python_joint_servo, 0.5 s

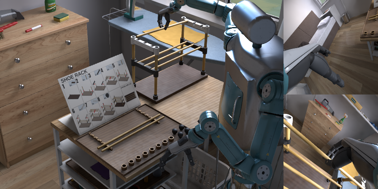R joints 90 113 -75 88 73 -69 35, 269 -739 345, 4 3 -100, 55 -83 0, 7, tips 15 35 123, 23 57 125, 6 57 125. L joints 22 28 3 127 28 -106 15, 443 311 234, 0 0 -100, -100 0 0, 96, tips 15 12 123, 21 -106 124, 4 -106 125. Torso joints 390. Base. Camera 811 1601 1362, -15 -84 -52, -98 17 0
right.servo_j([1.577, 1.971, -1.312, 1.544, 1.282, -1.202, 0.608])
right.gripper.move(0.007)
right.move_thumb(0.015, 0.035, 0.123)
right.move_index(0.023, 0.057, 0.125)
right.move_middle(0.006, 0.057, 0.125)
left.servo_j([0.385, 0.485, 0.054, 2.224, 0.496, -1.845, 0.258])
left.gripper.move(0.096)
left.move_thumb(0.015, 0.012, 0.123)
left.move_index(0.021, -0.106, 0.124)
left.move_middle(0.004, -0.106, 0.125)
torso.move(0.390)
base.move(0.000, 0.000, 0.000)

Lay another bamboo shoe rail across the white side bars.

right.servo_j([1.558, 1.974, -1.329, 1.559, 1.252, -1.192, 0.620])
right.gripper.move(0.000)
right.move_thumb(0.015, 0.048, 0.119)
right.move_index(0.022, 0.051, 0.123)
right.move_middle(0.006, 0.049, 0.122)
left.servo_j([0.385, 0.485, 0.054, 2.223, 0.495, -1.845, 0.257])
